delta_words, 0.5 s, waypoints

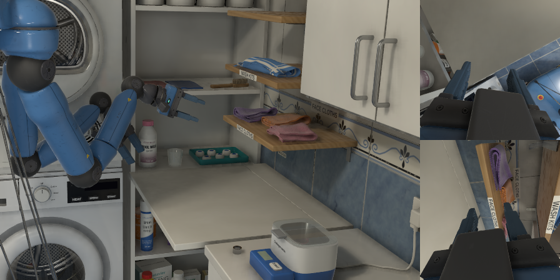R -28 374 1826, 90 34 26, 33 -94 9, 49. L -247 570 1962, 52 85 10, -33 31 -89, 68. Base. Camera 677, 1 25 97, 100 -3 0

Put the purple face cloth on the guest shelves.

R left 34 up 1 near 61 tipaway 0 open 43 L left 4 up 23 near 1 tipaway 0 open 24 B500500500
